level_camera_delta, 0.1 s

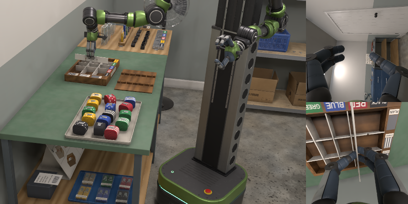R -292 739 2033, -2 99 -15, -14 -15 -98, 0, tips 0 -7 144, 12 7 147, -12 7 146. L 301 498 1515, -69 -16 -71, -3 98 -19, 55, tips 0 37 135, 12 -35 135, -12 -36 136. Base. Camera 845, 3 44 90, 100 -7 0

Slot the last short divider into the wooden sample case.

R499500500500500500500t500518490i500482491m500484491 L500500499500500500499t500500500i500500500m500500500 B530523503
